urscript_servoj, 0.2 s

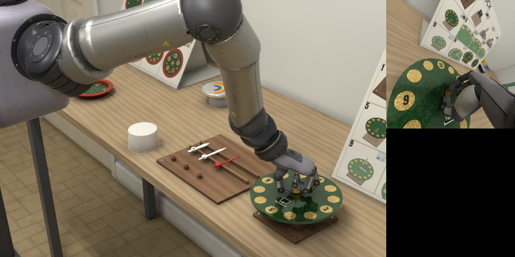R joints 138 53 -5 118 34 43 -49, 425 -362 60, 0 0 -100, 75 -66 0, 6, tips 14 26 90, 15 50 91, 5 38 53, -8 36 47. Torso joints 827. Base. Camera -325 -1058 747, 52 72 -47, 80 -60 -4
servoj([2.4009, 0.9178, -0.0921, 2.0659, 0.5996, 0.7431, -0.8627])
rq_move(236)
set_thumb([0.014, 0.026, 0.090])
set_index([0.015, 0.050, 0.091])
set_middle([0.005, 0.038, 0.053])
set_ring([-0.008, 0.036, 0.047])
set_torso([0.827])
set_base([0.000, 0.000, 0.0000])

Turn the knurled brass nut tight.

servoj([2.2545, 0.8396, 0.0993, 1.9959, 0.9878, 0.9887, -0.6608])
rq_move(255)
set_thumb([0.015, 0.032, 0.087])
set_index([0.016, 0.043, 0.088])
